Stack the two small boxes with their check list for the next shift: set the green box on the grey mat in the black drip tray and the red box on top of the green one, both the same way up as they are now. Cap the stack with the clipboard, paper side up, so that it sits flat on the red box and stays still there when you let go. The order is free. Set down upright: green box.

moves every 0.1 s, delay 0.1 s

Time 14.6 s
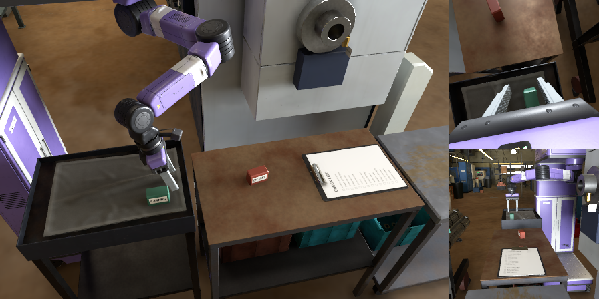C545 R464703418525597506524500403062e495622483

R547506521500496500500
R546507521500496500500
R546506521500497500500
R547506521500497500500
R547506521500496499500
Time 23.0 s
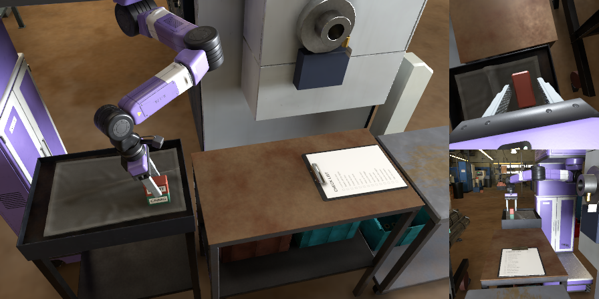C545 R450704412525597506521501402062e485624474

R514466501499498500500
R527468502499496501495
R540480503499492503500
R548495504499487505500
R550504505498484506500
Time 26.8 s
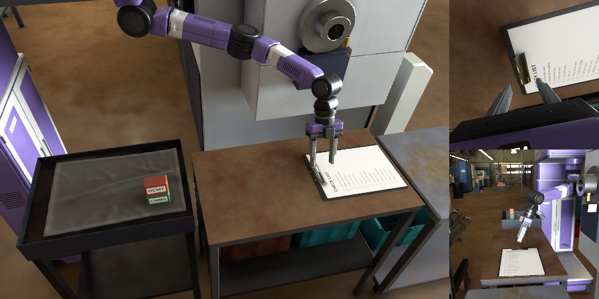C545 R585720450506593463598500518057e516647530

R499498500
hold
R499504501
R500514502500499500500
R500522502
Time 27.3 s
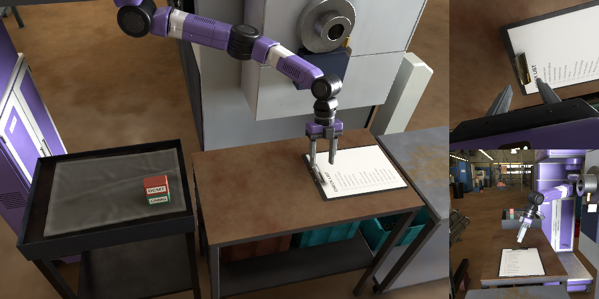C545 R585722450507593463598500519057e516648529

R500524501
R500522500
R499517500
R499510501
hold
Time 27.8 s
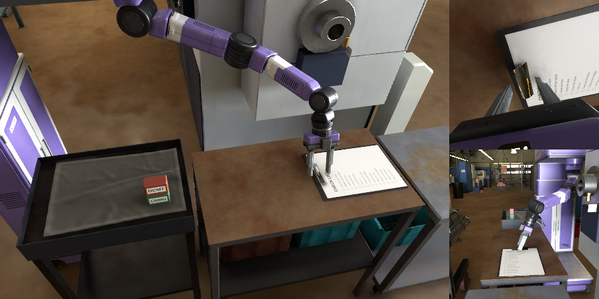C545 R586734450507593463598501519057e514654526

hold
R499498500500500499460
R499498500500500499460
R500498501500500500460
R500498501500500500463
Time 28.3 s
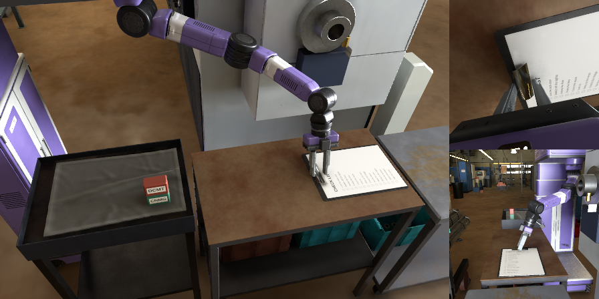C545 R586734450507593464598500519030e514654526

hold
hold
R499497500
R499492500
R499485499
R495479495
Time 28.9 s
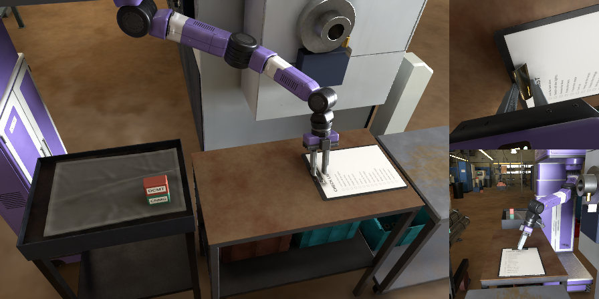C545 R585732450507593464598501519030e515653527

R488475490
R477476482
R469478476
R462481472
R459483471
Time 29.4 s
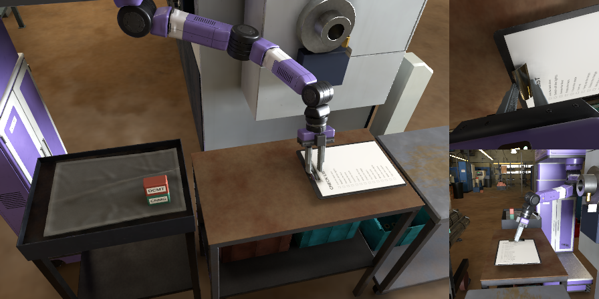C545 R574721441507593464598500519030e517647533

R457483471
R456483472
R456482474499500500500
R455482475
R454483476
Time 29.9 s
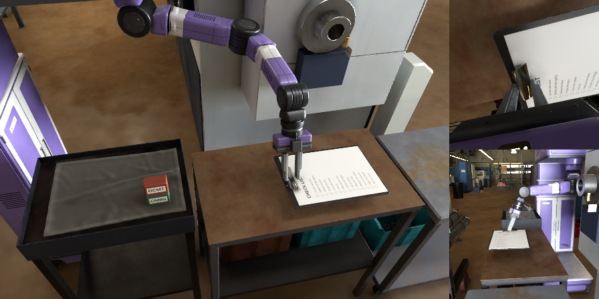C545 R550713426507593463598500520030e517642531

R454483477
R453483479
R453483480500500499500
R452483482
R451483484
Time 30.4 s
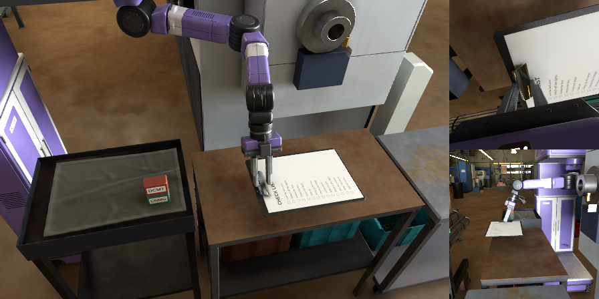C545 R524704414507593463598500521030e516635523

R451482485e495493481
R451482486e495492480
R451483488
R450483490
R449481490
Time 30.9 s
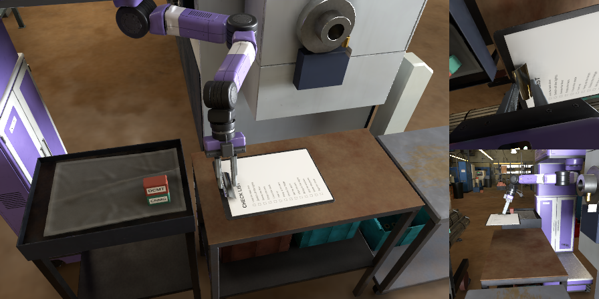C545 R497696406507593463598500521030e513630512

R449483492
R449483494
R449483496500500499500
R449483497
R448483498
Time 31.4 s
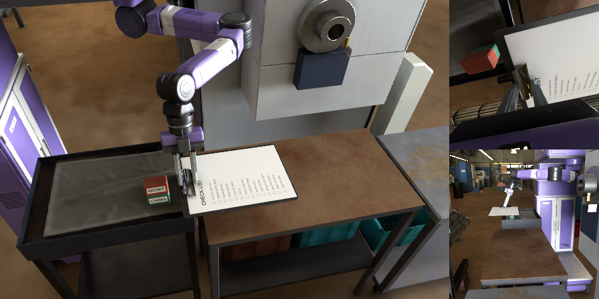C545 R469687402508593463598500521030e506623499

R448484500
R448485502
R448486503500500500500
R448489504
R450495505
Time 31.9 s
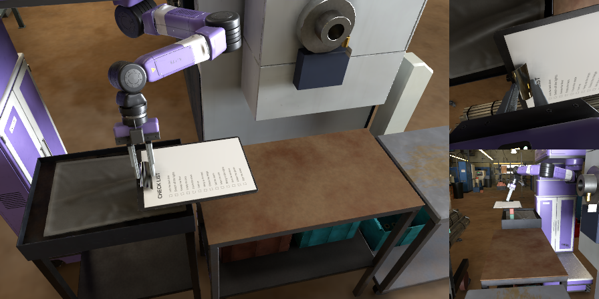C545 R441680403508593463598501522030e495617485

R454502506
R464511506
R475517505
R487516503
R494512502
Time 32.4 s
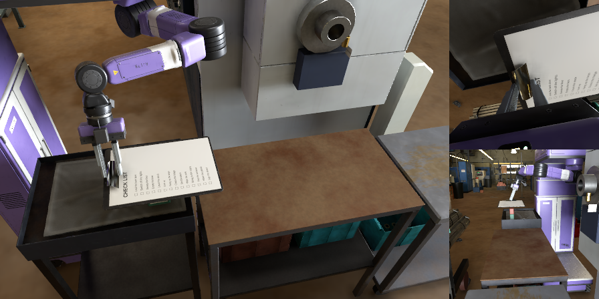C545 R421686405507593463598501521030e487619476

R498506501
hold
hold
hold
R500498501500500498500
R500499501
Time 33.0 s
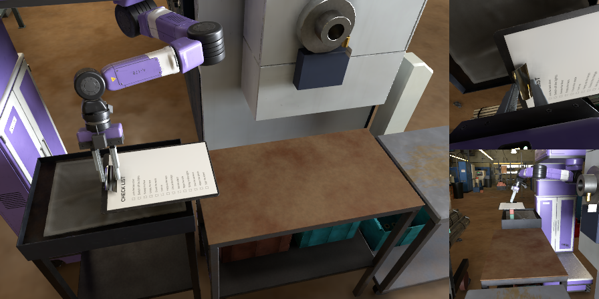C545 R420688405507593463598501521030e487620476

R500503501
R501508501
R501509501
R500509501
R500507502
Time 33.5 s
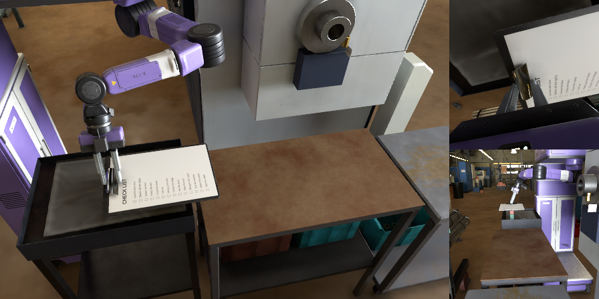C545 R420692405508593463598500521030e487623475

R500504501500500500518
R500501500
hold
hold
hold
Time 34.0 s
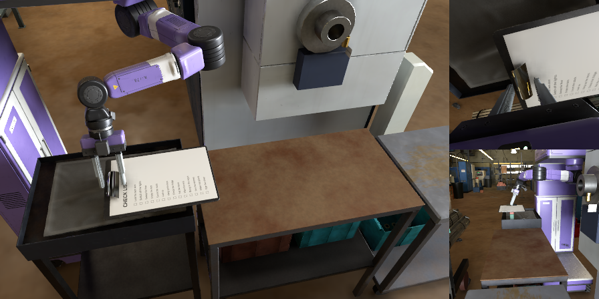C545 R421695405508593463598500521048e487624475

hold
hold
hold
R500499502
hold
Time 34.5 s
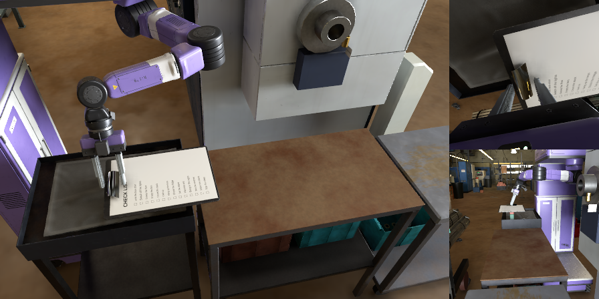C545 R421695405508593463598500521048e487624475

hold
hold
R499491501
R499482501
R497472500
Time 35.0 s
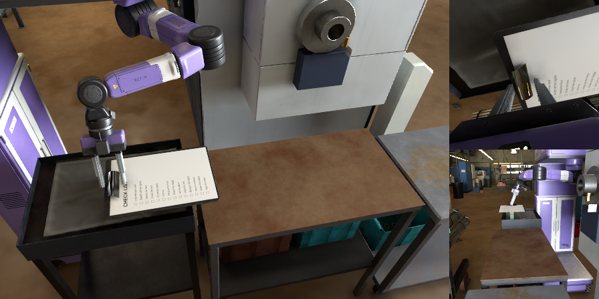C545 R420692405508593463598500521048e487622476

R493466499
R484463497
R477464496
R477471496
R482480497
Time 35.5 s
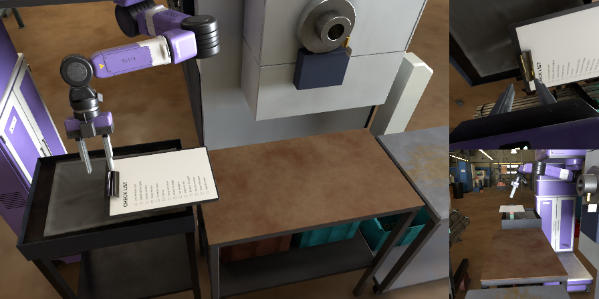C545 R413674404508593463598500521048e480612472

R490489498
hold
R500499501
hold
hold
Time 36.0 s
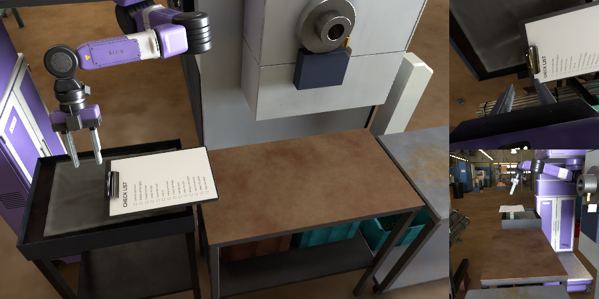C545 R410671403508593463598500521048e478610471

hold
hold
hold
hold
hold
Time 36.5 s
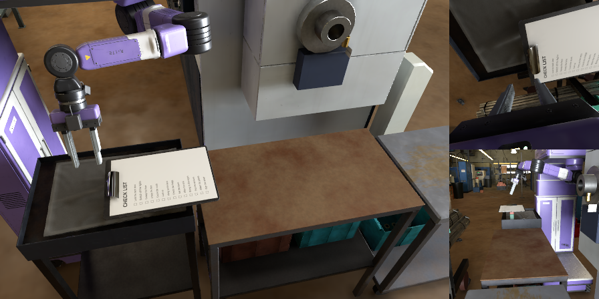C545 R410671403508593463598500521048e478610471

done
